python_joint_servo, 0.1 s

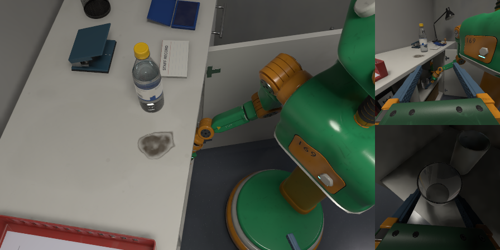R joints -18 7 23 74 -131 21 -42, 323 -333 38, 68 -14 -72, -21 -98 -2, 80. L joints 41 46 -30 88 -38 89 -71, 313 66 450, -30 -95 -7, -95 30 6, 80. Torso joints 617. Camera 480 46 1113, -26 -38 -89, -81 59 -1
right.servo_j([-0.318, 0.130, 0.400, 1.295, -2.291, 0.369, -0.733])
right.gripper.move(0.080)
left.servo_j([0.710, 0.806, -0.521, 1.543, -0.665, 1.558, -1.232])
left.gripper.move(0.080)
torso.move(0.617)

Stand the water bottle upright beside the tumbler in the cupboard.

right.servo_j([-0.529, 0.050, 0.430, 1.562, -2.308, 0.411, -0.701])
left.servo_j([0.710, 0.804, -0.522, 1.540, -0.667, 1.557, -1.233])
